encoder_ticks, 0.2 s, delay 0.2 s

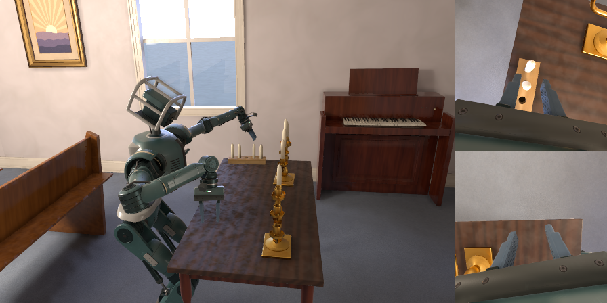R joints 114 76 -98 121 -92 110 121, 367 -390 232, 5 -30 -95, -98 -19 1, 47. L joints 77 77 -55 29 -88 79 -51, 412 769 183, 50 0 -87, -1 -100 0, 35. Torso joints 301. Base. Camera 661 -1538 930, -18 92 -34, 98 18 -3
3345,2911,935,3424,1000,3303,3422,47,2921,2929,1427,2381,1046,2952,1464,35,301,0,0,2048

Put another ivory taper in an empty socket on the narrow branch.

3345,2911,935,3424,1000,3303,3422,47,2859,2933,1429,2387,1095,2916,1455,35,301,0,0,2048
